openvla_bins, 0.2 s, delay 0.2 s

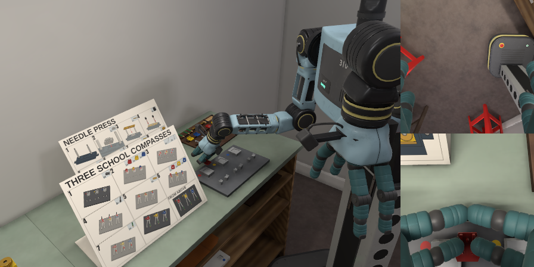R 6 98 1334, -33 59 74, 67 -40 62, 0, tips 19 -6 109, 19 7 109, -19 11 110, -19 -11 110. L 224 95 503, 5 86 51, -17 -49 85, 112, tips 19 66 131, 19 -66 131, -19 -66 131, -19 66 131. Base. Camera 814, -5 -86 -51

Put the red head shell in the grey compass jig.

128 130 126 128 128 128 0 128 128 128 128 128 128 128 128 128 128 128 128 128 128 128 128 128 128 255 128 128 128 128 128 128 128 128 128 128 128 128 128 128 128
